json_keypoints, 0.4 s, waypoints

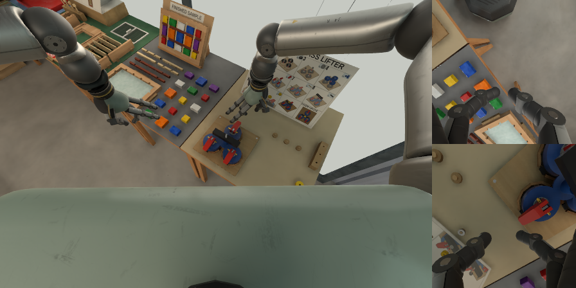R 546 -157 143, 1 -3 -100, -35 94 -3, 35, tips 0 -27 145, 23 101 131, 0 25 147, -23 101 130. L 446 311 222, 0 0 -100, -30 95 0, 10, tips 0 15 145, 23 -102 129, 0 -13 146, -23 -102 129. Base. Camera 117 0 723, 42 0 -91, -1 -100 0
{"right": {"points": [544.2, -153.7, 263.1, 555.2, -182.7, 144.0, 536.3, -131.5, 142.3], "thumb": [0.0, -27.4, 145.3], "index": [23.0, 100.9, 130.7], "middle": [0.0, 25.0, 146.6], "ring": [-23.0, 101.3, 130.5]}, "left": {"points": [445.7, 311.7, 342.4, 441.0, 326.0, 222.3, 450.1, 297.0, 222.4], "thumb": [0.0, 14.9, 145.1], "index": [23.0, -102.4, 129.3], "middle": [0.0, -13.2, 146.4], "ring": [-23.0, -102.3, 129.1]}, "base": [0.0, 0.0, 0.000]}

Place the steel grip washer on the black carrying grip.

{"right": {"points": [544.0, -153.3, 263.1, 564.3, -207.1, 144.9, 527.2, -106.5, 141.4], "thumb": [0.0, -57.7, 149.4], "index": [23.0, 103.2, 128.5], "middle": [0.0, 58.6, 149.8], "ring": [-23.0, 102.6, 129.5]}, "left": {"points": [445.9, 311.8, 342.1, 441.2, 326.2, 222.1, 450.3, 297.1, 222.1], "thumb": [0.0, 15.1, 144.3], "index": [23.0, -102.9, 129.5], "ring": [-23.0, -102.4, 128.9]}}
